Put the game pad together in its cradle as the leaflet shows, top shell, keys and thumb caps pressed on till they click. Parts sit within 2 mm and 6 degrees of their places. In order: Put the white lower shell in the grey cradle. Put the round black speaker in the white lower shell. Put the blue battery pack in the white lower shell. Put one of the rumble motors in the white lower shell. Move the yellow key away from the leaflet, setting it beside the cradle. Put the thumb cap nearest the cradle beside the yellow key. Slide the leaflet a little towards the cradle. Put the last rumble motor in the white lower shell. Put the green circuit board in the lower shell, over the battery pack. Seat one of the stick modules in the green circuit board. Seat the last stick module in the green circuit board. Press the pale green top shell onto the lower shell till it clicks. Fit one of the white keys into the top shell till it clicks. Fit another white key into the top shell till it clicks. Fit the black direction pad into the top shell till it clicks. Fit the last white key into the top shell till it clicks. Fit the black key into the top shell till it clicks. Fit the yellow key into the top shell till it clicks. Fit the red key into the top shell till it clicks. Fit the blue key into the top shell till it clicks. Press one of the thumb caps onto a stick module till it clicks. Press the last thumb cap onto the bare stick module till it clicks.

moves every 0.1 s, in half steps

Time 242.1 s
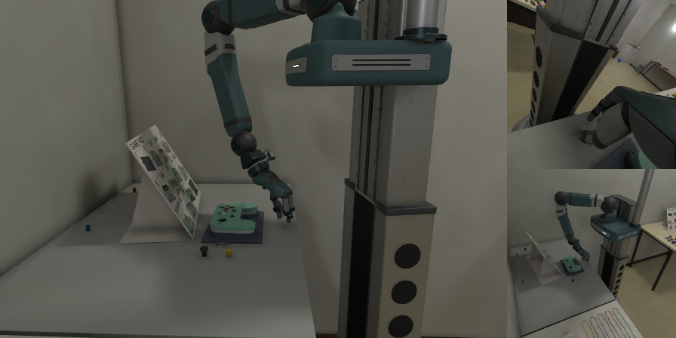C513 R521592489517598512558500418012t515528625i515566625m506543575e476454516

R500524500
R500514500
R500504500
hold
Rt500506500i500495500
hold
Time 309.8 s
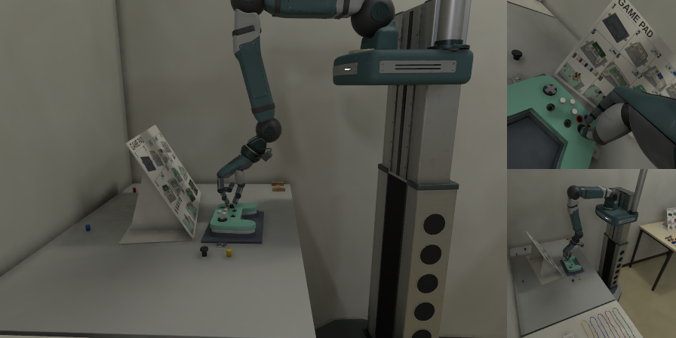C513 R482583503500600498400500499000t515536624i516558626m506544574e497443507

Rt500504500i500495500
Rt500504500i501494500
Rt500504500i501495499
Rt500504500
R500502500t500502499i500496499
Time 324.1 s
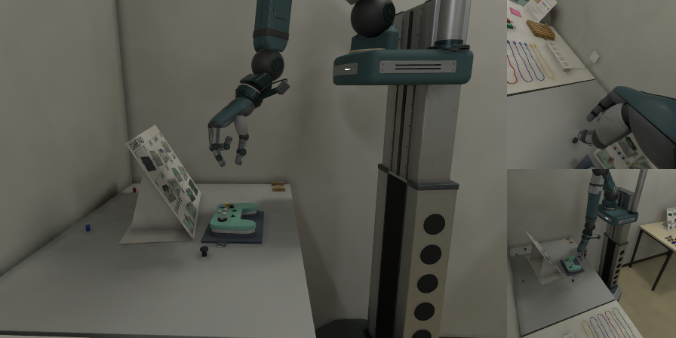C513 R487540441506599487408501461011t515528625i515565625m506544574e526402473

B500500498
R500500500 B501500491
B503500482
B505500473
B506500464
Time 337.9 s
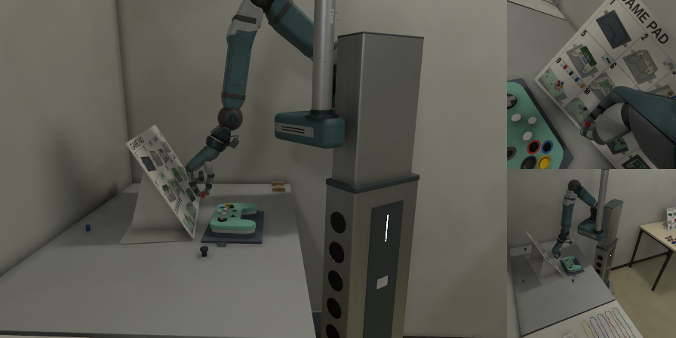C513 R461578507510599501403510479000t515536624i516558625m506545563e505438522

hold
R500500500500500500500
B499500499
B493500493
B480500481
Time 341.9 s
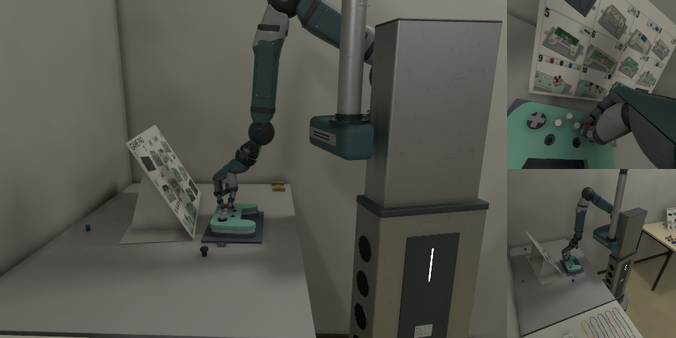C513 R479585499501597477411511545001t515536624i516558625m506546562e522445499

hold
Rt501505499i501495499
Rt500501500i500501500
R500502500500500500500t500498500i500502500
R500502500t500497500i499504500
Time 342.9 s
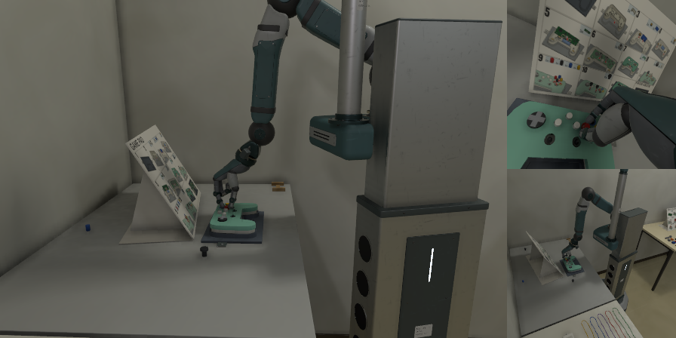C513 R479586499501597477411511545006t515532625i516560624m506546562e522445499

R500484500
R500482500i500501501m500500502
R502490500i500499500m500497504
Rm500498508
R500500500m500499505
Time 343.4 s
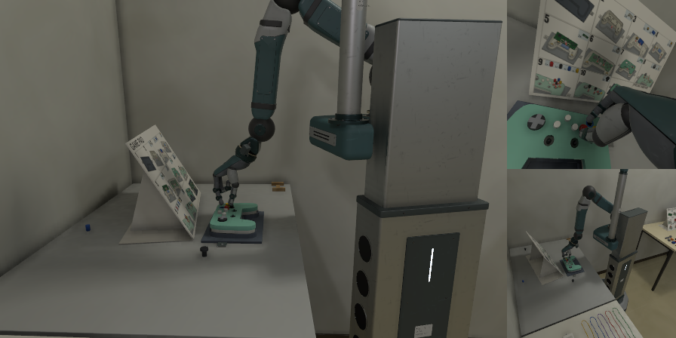C513 R479583499501597477411511545006t515532625i515563626m507543567e523443499

Rm500500503
R500502500t501505500i501494500m500500505
R500504502
R500504504t500506500i500494500
Rt500506500i501494500
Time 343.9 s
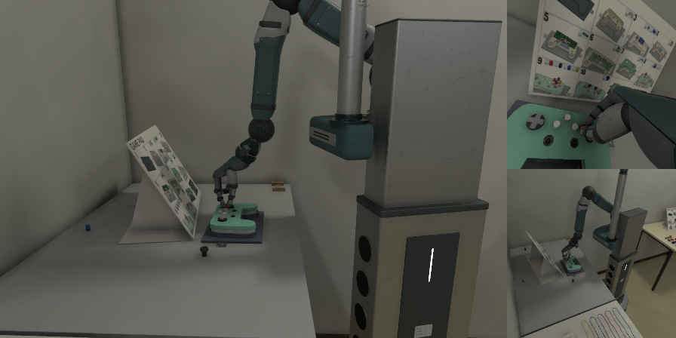C513 R479583500501597477411511545000t515536625i516557626m507543574e523443499

Rt500505500i501494500
Rt500504499
R500502500t500508497i501491497
R500508500t502517494i503482493m500500497
R500514500t502518493i503481492
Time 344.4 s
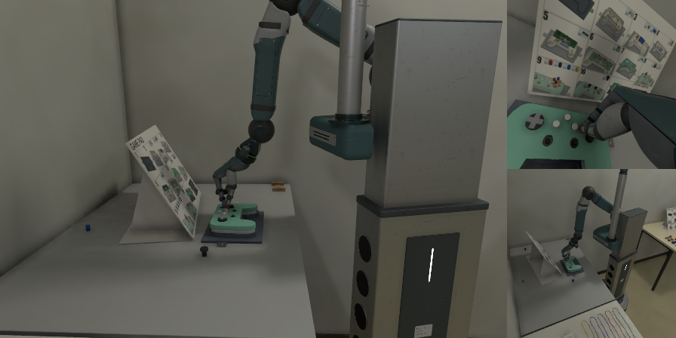C513 R479584500501597477411511545000t515541624i517552626m507543574e523444499

R502516500t502517494i503483493m500500497
R502516500t503525488i505475487m500500497
Rt503526488i504474487m500500497
Rm500500497
Rm500500497
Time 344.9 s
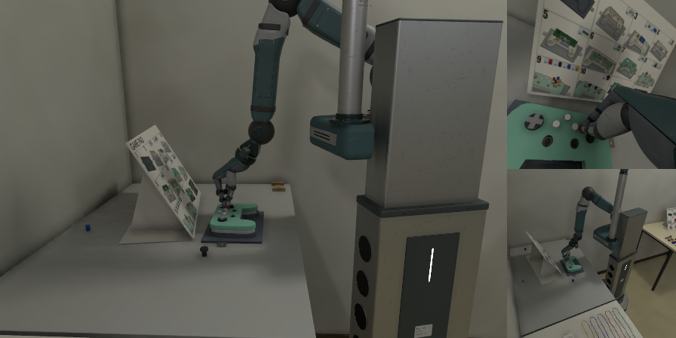C513 R478585500500597477411511545000t515542624i517550625m507543568e522445500

Rm500500497
R504502500m500500497
R504476502
R515460523500504500500t503522490i504478489
R536458555504510500500t502508496i501493496m500500504
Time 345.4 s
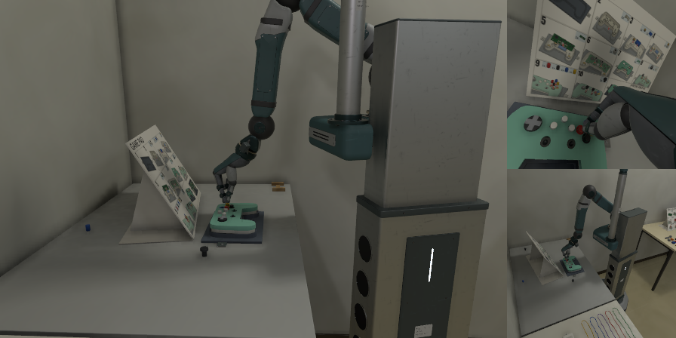C513 R479581500500597477412511545000t514543624i517551625m507543564e526440500

R553474580504514498500t502492500i499509500m500500506
R556492592506516496500t501486501i498516501m500500506
R558504596506518496500i499512500m500500505
R562508596506520496500m500500504
R562510598506520494500
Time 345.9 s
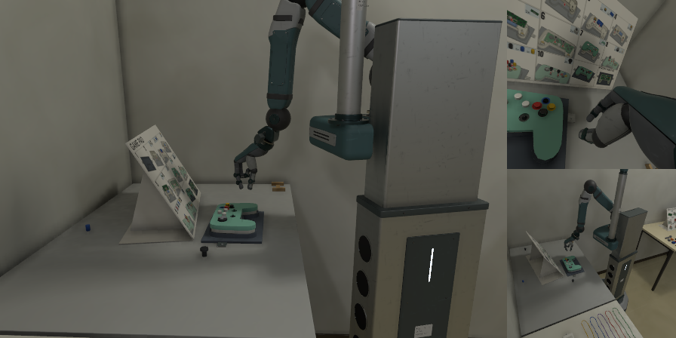C513 R493577522499598482419510558008t515530625i516564625m507543572e533436514

R562512598506520494500
R554512586504518496500
R544510569504514496500
R529506546504508496500
R515502523
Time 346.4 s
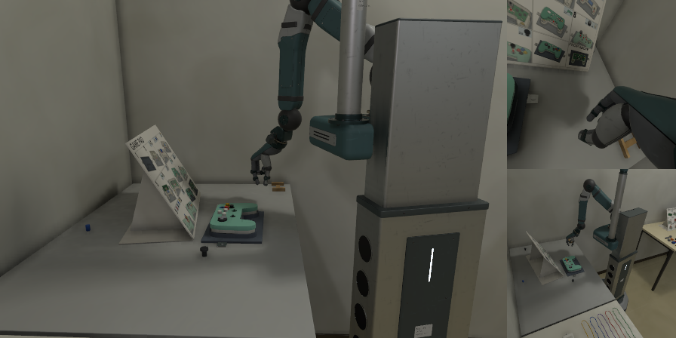C513 R506580544500599485430511571010t515529625i516565625m507543574e539438526

hold
hold
hold
R502500500
B499500501
B493500508
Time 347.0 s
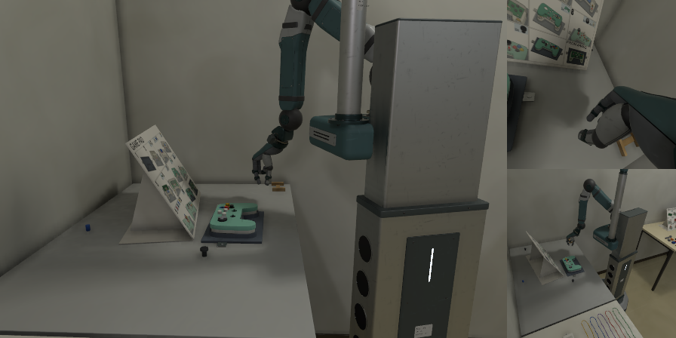C513 R507580544501599486430511571010t515529625i516565625m507543574e539438527

B483500522
B470499538
R500498494 B459498552
B451497561
R500500498500500500500 B446497567
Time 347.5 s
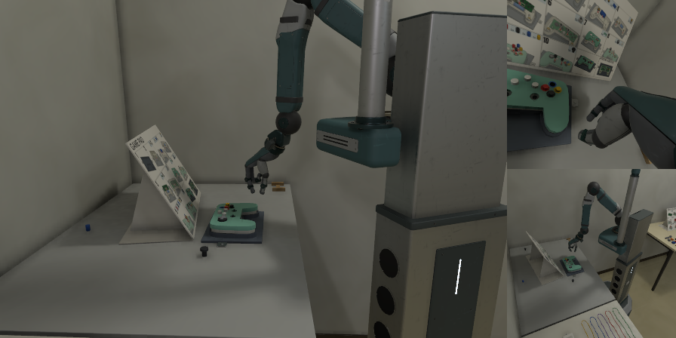C513 R501580514503599486420511559010t515529625i516565625m507543574e536438501

B443496570
B443496571
B446497565
B453497556
B462498547
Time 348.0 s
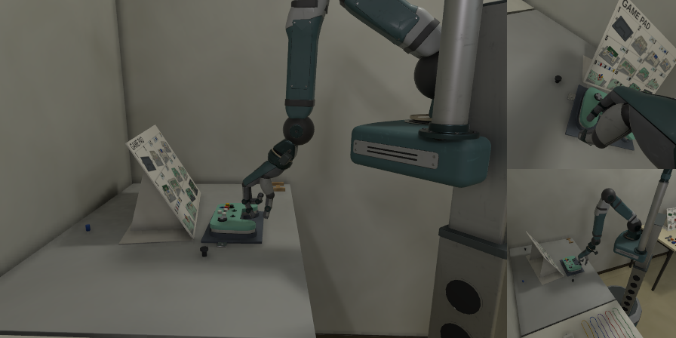C513 R503580462506599487408511538010t515529625i516565625m507543574e540438458

R500500502 B473499532
B485499517
B498499508
R498502504 B509500510
B519500520
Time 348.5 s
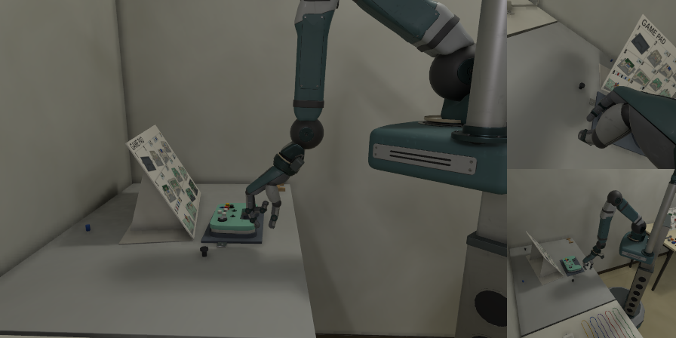C513 R505580449507599488405511531010t515529625i516565625m507543574e541438448

R500500500 B529500533
R500500498 B537501543
B546502554
B553503561
B559503566
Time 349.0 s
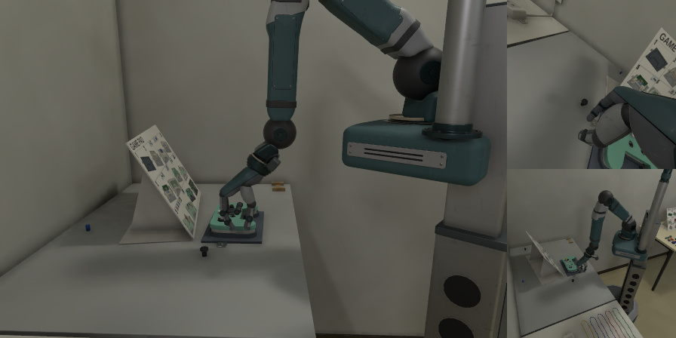C513 R488580446509599489402511515010t515529625i516565625m507543574e524438452

B563504571
B567504575
R498500498 B569505577
B569505578
B567505575
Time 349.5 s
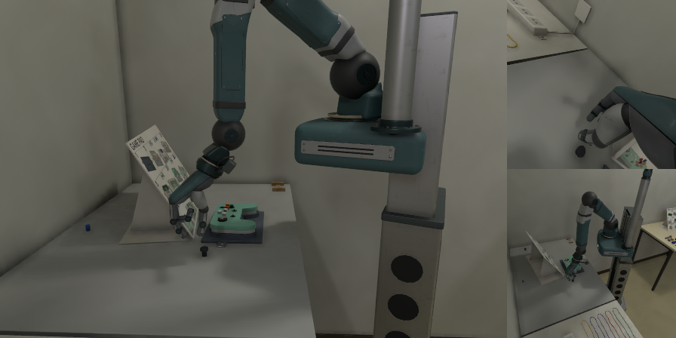C513 R461580436512599492401511487010t515529625i516565625m507543574e495438451

B565505571
B561504567
B555504560
R502500500 B548503553
B541503544
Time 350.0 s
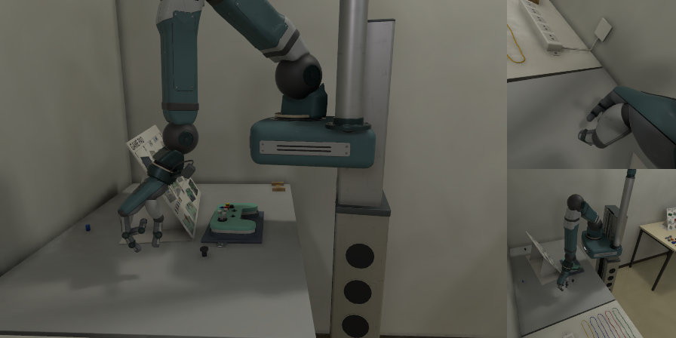C513 R441580421514599495408511463010t515529625i516565625m507543574e470438444

B533502535
B523501523
R502498502 B513501512
R502498502
hold
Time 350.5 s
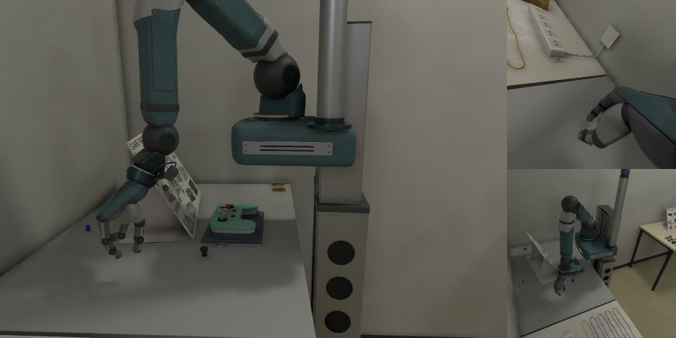C513 R435580415514599496411511456010t515529625i516565625m507543574e462438440

hold
hold
hold
R483498519504506496500 B500500500
R461498538509510491500
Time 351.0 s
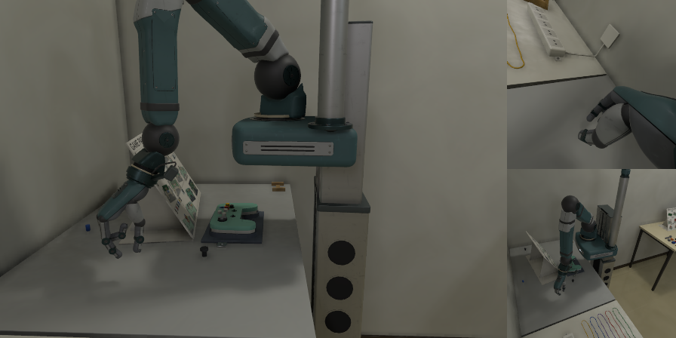C513 R434580417515599497410512457010t515529625i516565625m507543574e462438441

R442498556511514487500
R429500569513516485500
R423500575513516485500
R423502579511516487500
R424502581509514491500
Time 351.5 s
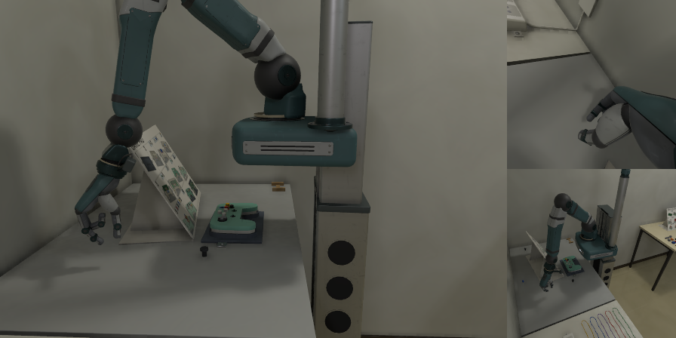C513 R417580434528596504408528473010t515529625i516565625m507543574e455439454

R426502583506512494500
R430502584504510500500
R434502588504510506500
R438498590503510512500
R442494590503510516500
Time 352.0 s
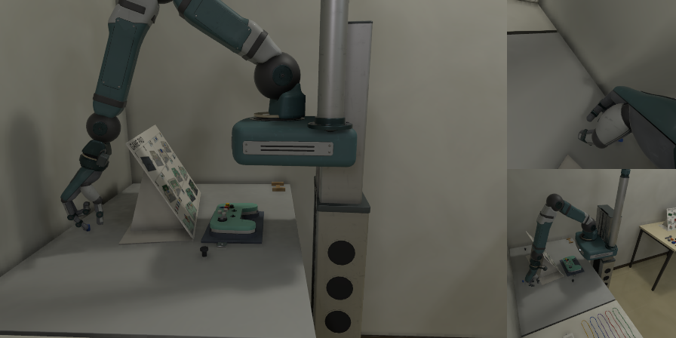C513 R398581456527596505405528484010t515529625i516565625m507543574e448442467

R446494593505508518500
R448496593505508518500
R450500593505510516500
R454506587505510512500
R466516566503506508500
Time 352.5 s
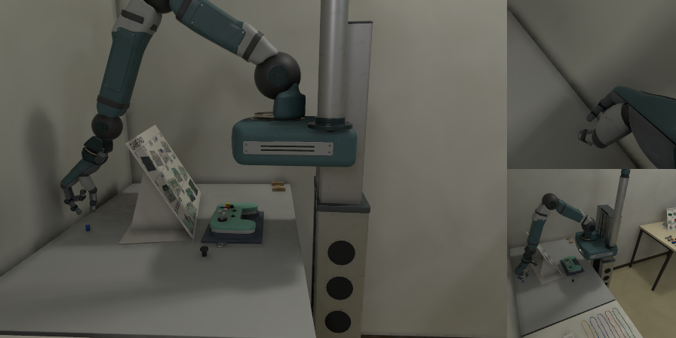C513 R384581479514599507401515493010t515529625i516565625m507543574e445446480

R479524541504504506500
R491518519
hold
hold
hold
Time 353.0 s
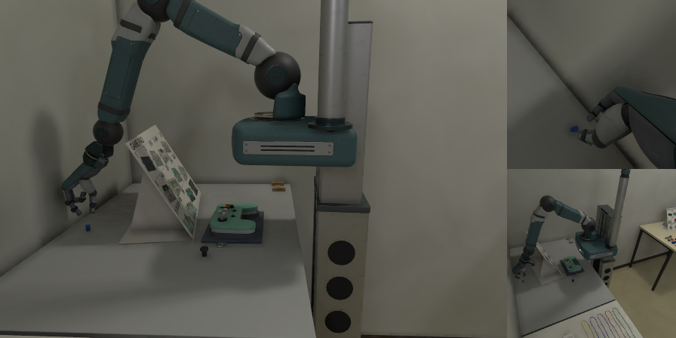C513 R381584485511599509401512495010t515529625i516565625m507543574e443449482

R500516502
R500532502
R500538502
R502534502
R502528502
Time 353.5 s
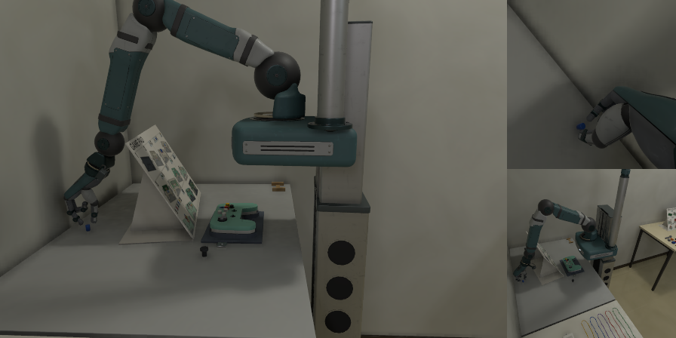C513 R381592485512599509401512495010t515529625i516565625m507543574e439455483

R500522500
R500514500
hold
hold
Rt500507500i500497501
hold
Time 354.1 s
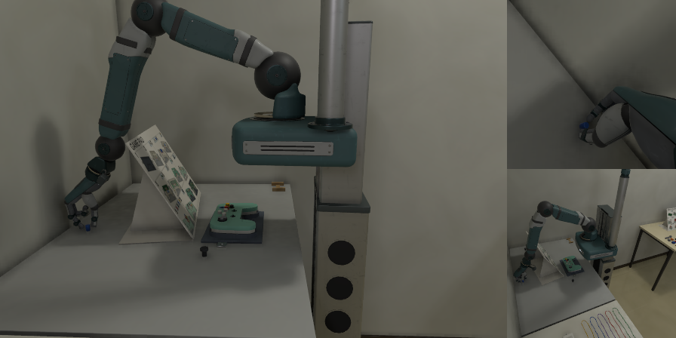C513 R381594485511599509401512495007t515532625i516564626m507543574e438457483

Rt500507499i500495500
Rt500506500i500493500
Rt500505500i500493500
Rt500501499i500497499
Rt501505497i501494497m500500499
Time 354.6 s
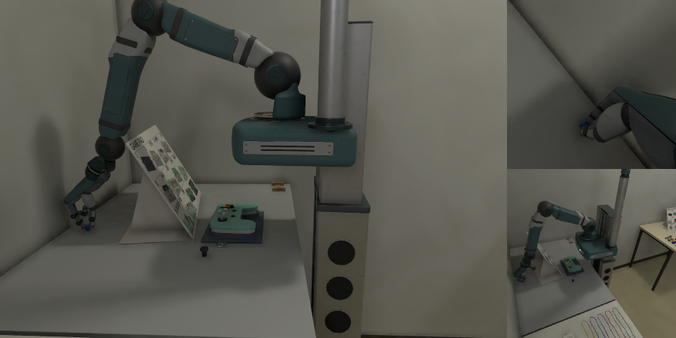C513 R381594485511599509401512495000t515536625i516559626m507543574e438457483

R500502500t501509496i501491496m500500497
Rt502511496i502490496
Rt501510497m500500497
Rm500500497
Rm500500497
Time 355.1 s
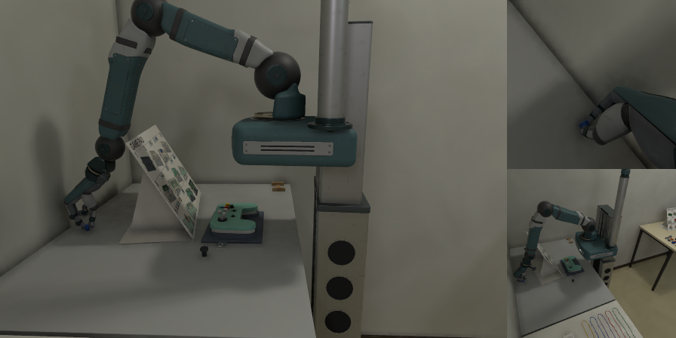C513 R381594485511599509401512495000t515537624i516558625m507543569e438458483

Ri501491497m500500497
R500496500
R500476500m500500497
R502450502
R508424507502500500500m500500497
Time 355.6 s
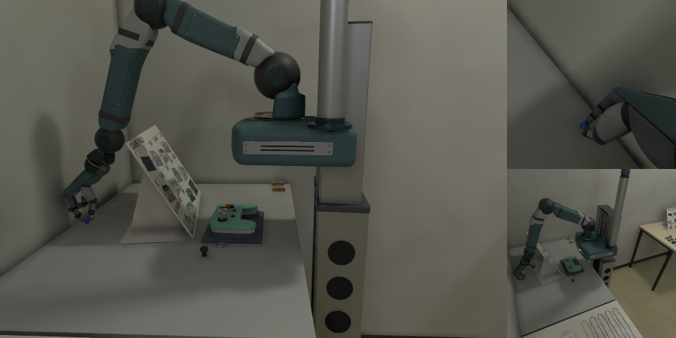C513 R381587486511599509401512495000t515537624i516558625m507544565e440453483

R513410513504498502500
R519404521506496504500
R524404526506496504500m500501499
R528406530508496505500
R530408534508496505500
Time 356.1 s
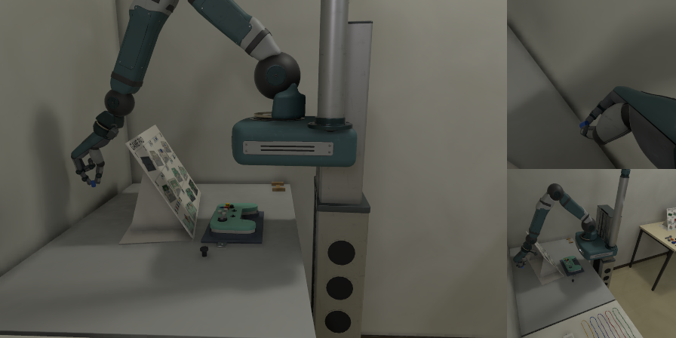C513 R387561492506599515401507492000t515537624i516558625m507544563e456433484

R532408536510496505500
R534410538510496505500
R535412540512496505500
R535412540512496507500
R535414542512496507500
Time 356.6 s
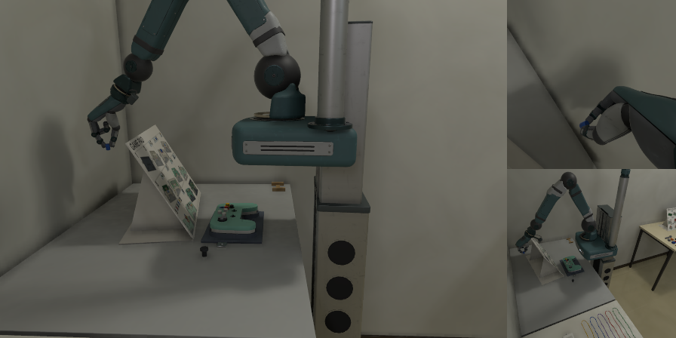C513 R395539501500597524401502489000t515537624i516558625m507544563e478418484

R537414543512498505500
R539416545514498505500
R537424545514498505500
R532450538512498503500
R522478530510498501500
